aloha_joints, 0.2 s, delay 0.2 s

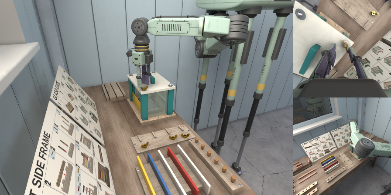R joints -73 112 83 107 -113 -90 -160, 669 130 939, 0 0 -100, 82 57 0, 37. Torso joints 617. Base. Camera 921 869 1252, -31 -84 -45, -94 35 -1
[-1.277, 1.951, 1.455, 1.863, -1.968, -1.572, -2.784, 0.31, 0.617, 0.000, 0.000, 0.000]

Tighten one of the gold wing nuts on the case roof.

[-1.283, 1.937, 1.459, 1.843, -1.955, -1.572, -2.758, 0.31, 0.617, 0.000, 0.000, 0.000]
